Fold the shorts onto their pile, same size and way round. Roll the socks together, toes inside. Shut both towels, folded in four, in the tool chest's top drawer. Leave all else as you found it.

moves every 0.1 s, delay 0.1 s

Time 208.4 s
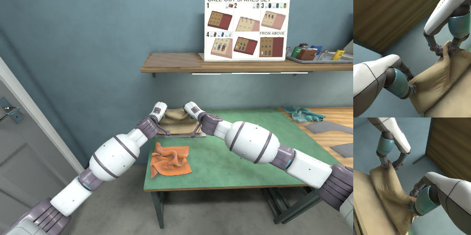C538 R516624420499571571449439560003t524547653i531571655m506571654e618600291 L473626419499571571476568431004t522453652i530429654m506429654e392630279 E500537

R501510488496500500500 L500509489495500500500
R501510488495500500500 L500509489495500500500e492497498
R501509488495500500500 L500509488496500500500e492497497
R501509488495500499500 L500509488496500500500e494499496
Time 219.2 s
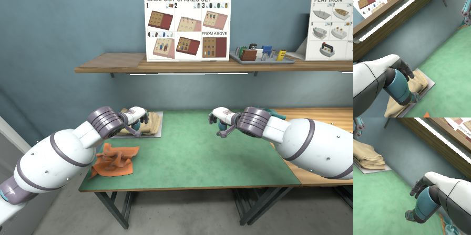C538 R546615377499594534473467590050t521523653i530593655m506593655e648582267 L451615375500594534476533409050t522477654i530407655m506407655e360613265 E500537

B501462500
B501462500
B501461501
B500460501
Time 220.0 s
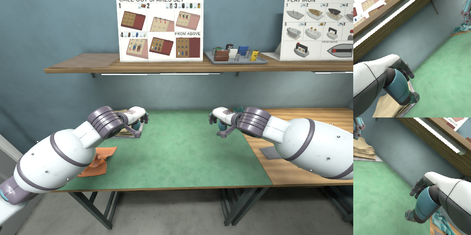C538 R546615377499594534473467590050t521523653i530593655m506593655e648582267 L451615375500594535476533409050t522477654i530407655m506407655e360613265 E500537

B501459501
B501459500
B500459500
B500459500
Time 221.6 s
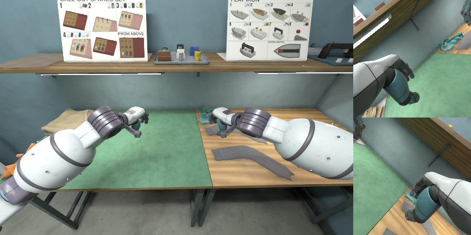C538 R546615377499594534473467590050t521523653i530593655m506593655e648582267 L451615375500594534476533409050t522477654i530407655m506407655e360613265 E500537

B500462500
B500462500
B501463501
B501464501
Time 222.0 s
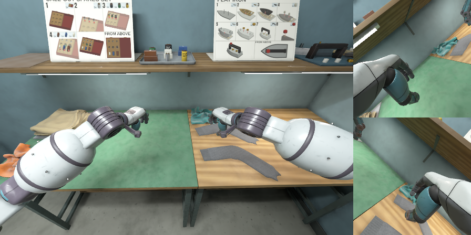C538 R546615377499594534473467590050t521523653i530593655m506593655e648582267 L451615375500594534476533409050t522477654i530407655m506407655e360613265 E500537

B501464500
B501465500
B500466500
B500467501
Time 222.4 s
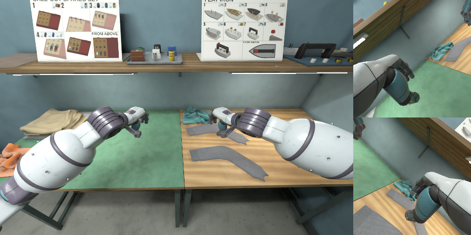C538 R546615377499594534473467590050t521523653i530593655m506593655e648582267 L451615375500594534476533409050t522477654i530407655m506407655e360613265 E500537

B501467501
B501468500
B500469500
B500470500
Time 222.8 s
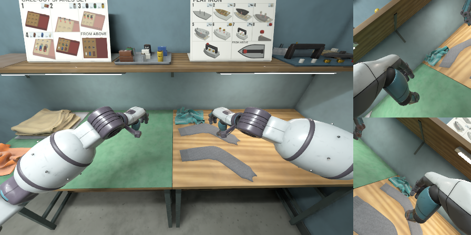C538 R546615377499594534473467590050t521523653i530593655m506593655e649582267 L451615375500594534476533409050t522477654i530407655m506407655e362613265 E500537

B501471500
B501472500
B501473501
B500474501
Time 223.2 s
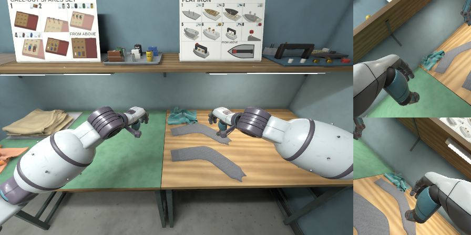C538 R546615377499594534473467590050t521523653i530593655m506593655e648582267 L451615375500594535476533409050t522477654i530407655m506407655e360613265 E500537

B500475500
B500476500
B501477500
B501478500
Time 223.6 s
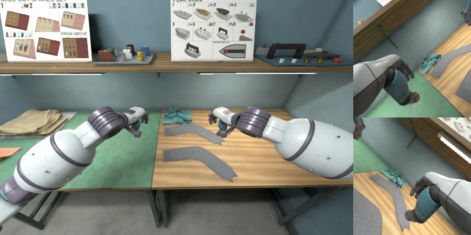C538 R546615377499594534473467590050t521523653i530593655m506593655e649582267 L451615375500594535476533409050t522477654i530407655m506407655e361613265 E500537

B500479500
B500481500
B500482500
B500483500
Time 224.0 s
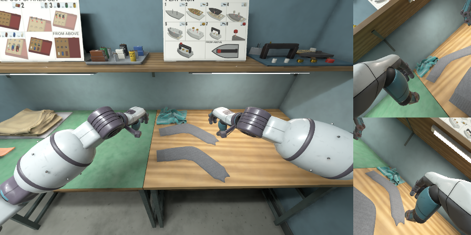C538 R546615377499594534473467590050t521523653i530593655m506593655e647582267 L451615375500594534476533409050t522477654i530407655m506407655e360613265 E500537

B500484500
B501486500
B501487501
B500488501
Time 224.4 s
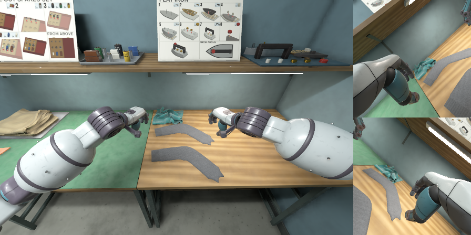C538 R546615377499594534473467590050t521523653i530593655m506593655e647582267 L451615375500594534476533409050t522477654i530407655m506407655e360613265 E500537

B500490500
B500491500
B500492500
B500493500
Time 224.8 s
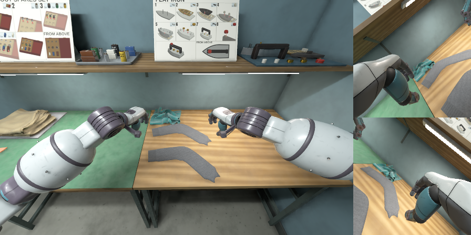C538 R546615377499594534473467590050t521523653i530593655m506593655e648582267 L451615375500594535476533409050t522477654i530407655m506407655e360613265 E500537

B500495500
B500497500
B500498500
hold
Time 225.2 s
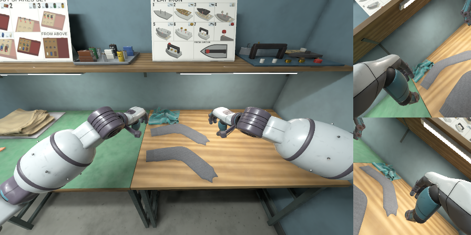C538 R546615377499594534473467590050t521523653i530593655m506593655e647582267 L451615375500594534476533409050t522477654i530407655m506407655e360613265 E500537

hold
R499506503498496500500 L501506508498507501500
R497511507496492500500 L502513516496513501500
R496513510495491500500 L502515520495516500500
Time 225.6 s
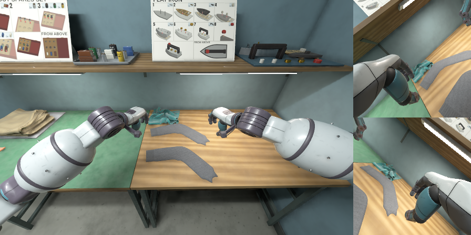C538 R546616377499594533471468590050t521523653i530593655m506593655e648581268 L451616376500594533472532410050t522477654i530407655m506407655e360612266 E500537

R496513509495491500500 L502515520495516500500
R497513508496490500500 L502514520495516500500
R498513508496490500500 L502514519495516500500
R498513508495491500500 L502514519496516500500
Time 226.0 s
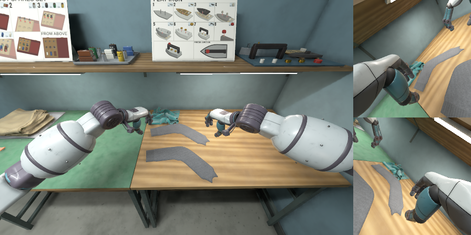C538 R544622380495597526458475587050t521523653i530593655m506593655e646580270 L452623384506597525451525416050t522477654i530407655m506407655e359607270 E500537

R497513508495491500500 L502514520496516500500
R496514509495491500500 L502515520495516500500
R496513509495491500500 L502514520495516501500
R496513508495491500500 L503514519495516501500
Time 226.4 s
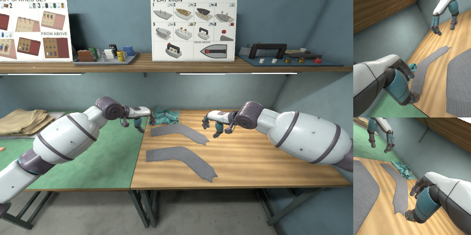C538 R542629384492598517444482581050t521523653i530593655m506593655e643580275 L453631393510598515430518431050t522477654i530407655m506407655e365603280 E500537

R497514508495491500500 L503514520496516501500
R496516508496491499500 L504516520497516502500
R495518508497492497500e489501514 L504518520498515504500
R494519508497493496500 L504518521498515505500
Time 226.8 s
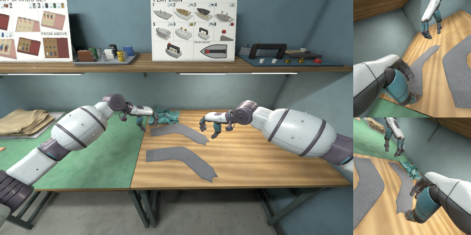C538 R540635387492599509433488574050t521523653i530593655m506593655e639580281 L455638401510599506415512449050t522477654i530407655m506407655e375602291 E500537

R495519509496493496500 L504518521498515505500
R495518509496492497500 L505519520498515505500
R496518508497493497500 L505518518498514505500
R498516504498496498500 L503515511499508503500
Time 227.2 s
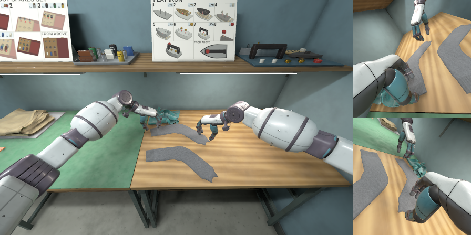C538 R538642390496600503426495567050t521523653i530593655m506593655e634582286 L456645409505600502406505467050t522477654i530407655m506407655e386600300 E500537

R499513501 L501512504e506498504
R500511499 L499511499
R500509499 L499509499501500500500
R500508500 L500509500
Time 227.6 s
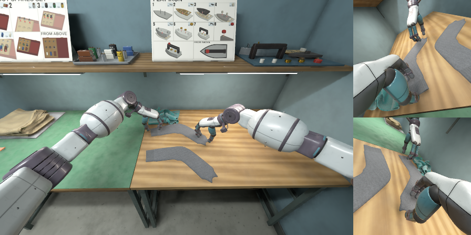C538 R538649392498600501423497564050t521523653i530593655m506593655e631585288 L456652412503600500403503474050t522477654i530407655m506407655e392599304 E500537

R500506500 L501506501
R500504500 L501504500
R500504500 L500503500
R500503500 L499503500
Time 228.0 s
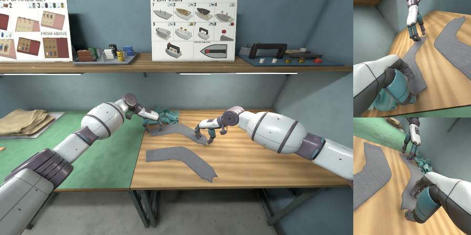C538 R538651391498600501423498564050t521523653i530593655m506593655e630585288 L457654412503600501403503474050t522477654i530407655m506407655e392600304 E500537

R500503500 L500503500
R500502500
L500501500
Rt501500500
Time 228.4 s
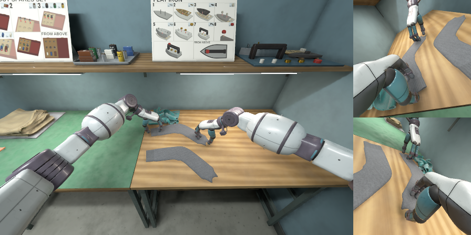C538 R538653392498600502423498564050t521523653i530593655m506593655e630586288 L457655412502600501403503474050t522477654i530407655m506407655e392600304 E500537

hold
hold
R499502500t501500500 L500502500
R499504500 L500503500
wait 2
Rt501504500i500497500m500496500 L501503501t500495500i500504500m500504500
R499503501t501505500i500495500m500495500 Li500506500m500505500
R498502502m500495500 L502502501t500497500i500501500m500501500
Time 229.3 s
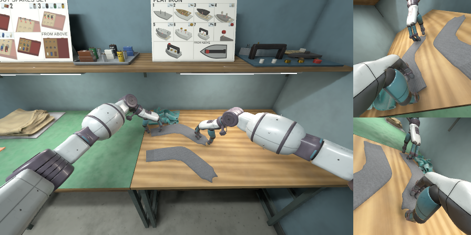C538 R538653392498600501423498564050t521522653i530592655m506592655e630586288 L457655412502600501403502474050t521477654i530407655m506408655e393600305 E500537

R498502502t501505500i500495500m500495500 Lt500493499i500502499m500501499
R498502502t500505500i500495500m500495500 L503502502t501488498i500505499m500502499
Ri500495500m500495500 Lt501483497i500509498m500505499
R499502502t500505500 L502502501
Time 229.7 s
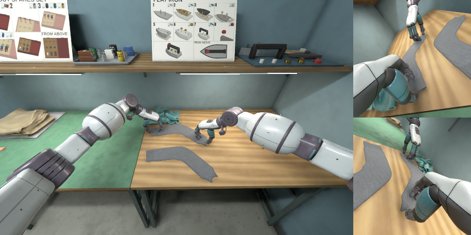C538 R537653392498600501423498564040t521526653i530586655m506586655e630586289 L457655412502600501403502474040t521471653i530412654m506411654e393600305 E500537

R499502502t500507500i500496500m500496500 L502501501t501491498i500506499m500504499
R498502502t500506500i500495500m500495500 L502500501t500495499i500504500m500504500
Rt500506500m500495500 L502500501t500496500i500504500
R499502501t500506500i500497500 L502500501t500497500i500504500m500503500
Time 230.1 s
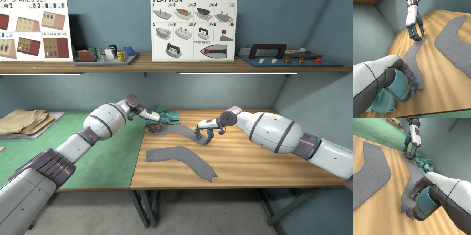C538 R536652393498600501423498564029t521531654i530581655m506581655e629586289 L458656412503600501403503474019t523457650i530420653m506416653e394600305 E500537

R499502501t500506500i500497500m500497500 L502500501t500496499i500504499m500504499
R499502502t500506500i500495500m500495500 L502500501t500496499i500504499m500504499
R499502502t500507500i500495500 Lt500496499i500504499
Rt500503499i500499500m500499500 L502500501m500502500
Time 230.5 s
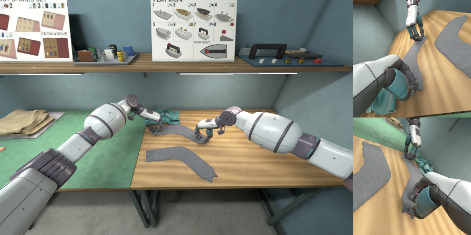C538 R536652393498600501423498564020t521536654i530577655m506577655e628587290 L459655413503600501403503474011t523453650i530424652m506420653e394600305 E500537

R499502501t501509498i500496499m500497499 Lt500498500m500502500
R499502502t501513496i500493498m500495498e499497502 L502500500t500498500i500502500
R499502502t501515496i500491497m500494498 L502501500t500498500m500502500
L502501501t500498500i500502500m500502500
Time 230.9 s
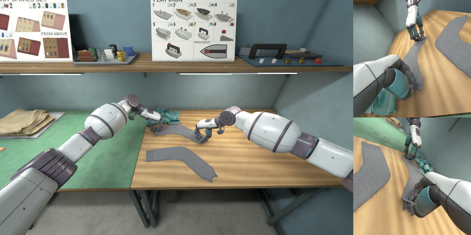C538 R535653394498600502423498564007t522545652i530571654m506572654e628586290 L460655413503600501403503474005t523451650i530427652m506423653e395600305 E500537

R499501501 L502501501t500498500i500502500m500502500
Ri500495499 Lt500497500i500502500m500502500
R499501500t501506498m500499500 Li500502500m500502500
Lt500497499i500503499m500502500
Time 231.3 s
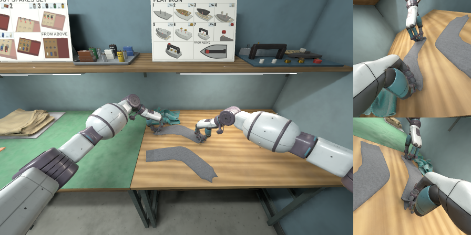C538 R535653394498600502423497564000t522550651i530569653m506569653e627586291 L461656413503600501403503474002t523449650i530429652m506425653e395600306 E500537

Rt501507498i499494498m500498500 Lt500496499i500504499m500502500
R500501500 Lm500502500
Rt501508498
Ri500493498 Lt500496499i500504499m500502500
hold
Rt501508497m500498499 Lt500495499i500505499
Rt501509497 Lm500501500
Lm500502500
Lt500494498i500506499
Rt501511496i500491497m500497499 Lt500491497i499508498m500503499
R500500500t502517493i499487495m500496498 L500500500t501486494i499512496m500505498
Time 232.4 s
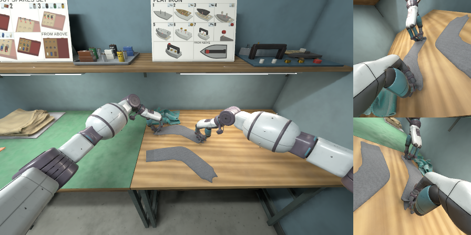C538 R535653394498600502423497564000t522550652i530569654m506567653e628586291 L460656413503600501403503474000t523448651i530430654m506430653e395600306 E500537

Rt502518493m500495498 L500499500t501484494i499512495
R500499500 L500498500
R500497500 L500497500
R500492498i500486494 L500493498t502484494i500513495m500503499
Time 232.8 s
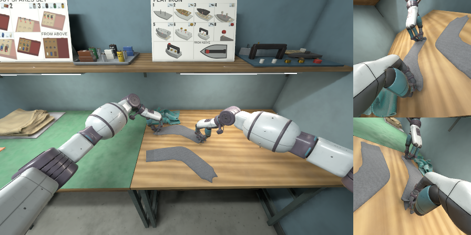C538 R535652394498600502423497564000t521550651i529569654m506566653e628586291 L461655413503600501403503474000t522447651i529430654m506432652e395600305 E500537

R499488495 L500488495
R499485493 L501486493
R499485492 L501486493
R499486493 L501486494
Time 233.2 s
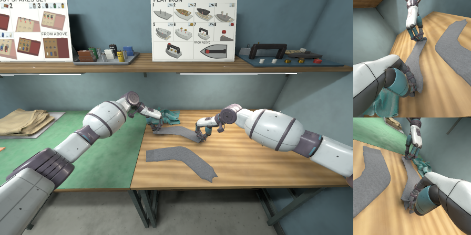C538 R534647392498600502423497564000t521551651i529568654m506566652e629584290 L461650411503600501403503474000t522447651i530430654m506433652e393599305 E500537

R499487493 L501487494
R499488489 L501489490
R499490483500501500500 L501491485500501500500
R499492480 L501491482e485499493
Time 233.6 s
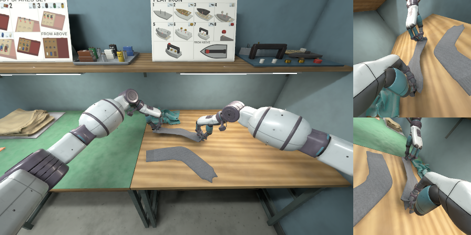C538 R534642387498600502424497565000t521551651i529568654m506566652e632582288 L461645407502600501403503474000t522447651i530430654m506433652e389599303 E500537

R499492480499501500500e511493492 L501491482499501500500
R500492481499501500500 L500491483499502500500
R499491482500501500500 L501492483
R499491482500501500500 L501492483
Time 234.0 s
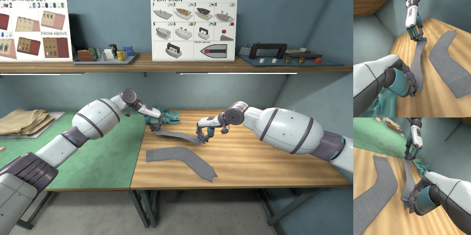C538 R534638378498600502425497566000t521551651i529568654m506566652e637579284 L462640399502600501403502476000t522447651i530430654m506433652e383598300 E500537

R499492481499501500500 L501493482500501500500
R499496479499501500500 L501497482
R499501478500501500500 L501501481499502500500
R499503478500501500500 L501503481
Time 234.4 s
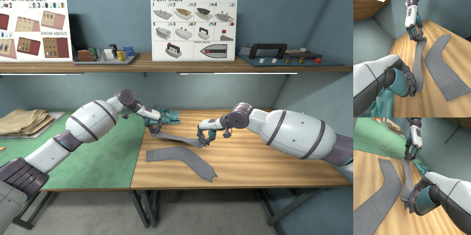C538 R533635370498600502426498567000t521551651i529568654m506566652e641578280 L462638391502600501403502478000t522447651i530430654m506433652e378599296 E500537

R499503478500501500500 L501504480
R499503478499501500500 L500503480500501499500
R499503478499501500500e508497489 L501502480
R499503478500501500500i500486495e508496489 L501503480500501500500
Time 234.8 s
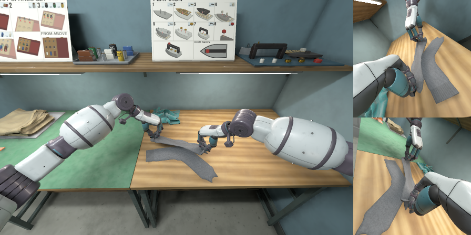C538 R533637360498600502427498568000t521551651i529568654m506566652e644579274 L463639383503600501402503479000t522447651i530430654m506433652e374601290 E500537

R499503478500501500500 L501504481500502500500
R499507481 L501508484
R500509486499501500500t503518493 L500509488499501500500
R499511487 L499511489
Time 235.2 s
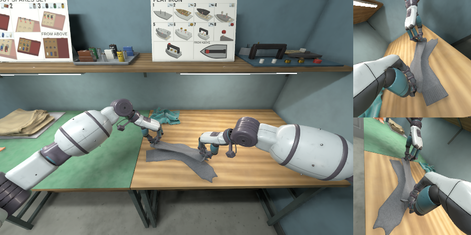C538 R532640351498600502428498570000t521551651i530568654m506566652e648579269 L463642375503600501402503481000t522447651i530430654m506433652e369603285 E500537

R500511488500501500500 L500512489499501500500
R500511487 L500511489e494502493
R500511487500501500500 L500510488500501500500
R500511487 L500510488
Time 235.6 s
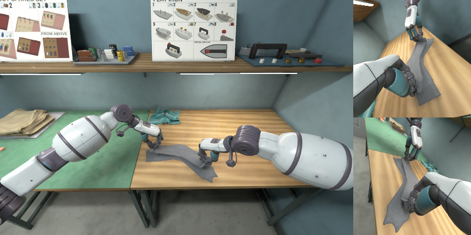C538 R532644346498600502429498571000t521551651i530568654m506566652e649580267 L463646370502600500402502482000t522447651i530430654m506433652e368604282 E500537

R499511486500501500500 L500511489500501500500
R499510487 L500511489
R500510488500501500500 L500510489500501500500
R500506492 L500507493
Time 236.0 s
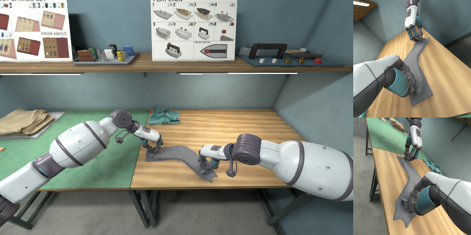C538 R532648340498600502430498572000t521551651i530568654m506566652e650582263 L463651365502600500401502484000t522447651i530430654m506433652e366606279 E500537

hold
hold
hold
hold
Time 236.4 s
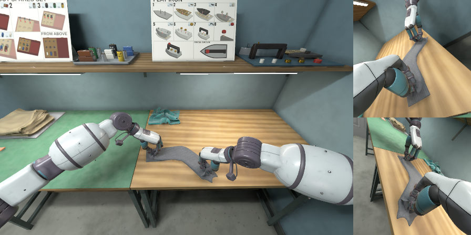C538 R532649339498600502431498572000t521551651i530568654m506565652e650582262 L463652364502600500401502484000t522447651i530430654m506433652e365607277 E500537

hold
R500501501 L501500501
hold
hold
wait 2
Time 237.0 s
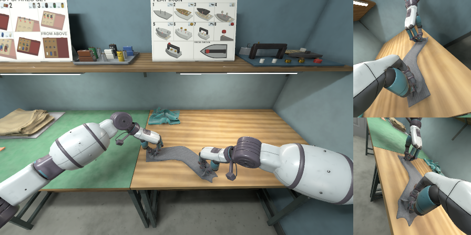C538 R532650339498600502431498572000t521551651i530568654m506565652e650583262 L463652364502600500401502484000t522447651i530430654m506433652e365607278 E500537

R501500499t502515494i499489495m501498499 L499500500t501487495i500512496m501501500
R502500498t501503498i499498498m500505500 L497499500t500499499i500503499m500495501
R502499498t500490501i500509500m500512502 L497499499t499513502i500493501m500489502
R502499498t500484502i500512501m500514502 L497499499t499518502i500490501m500487502
R502499498t500483503i500513501m500511502 L497499500t499518502i500489501
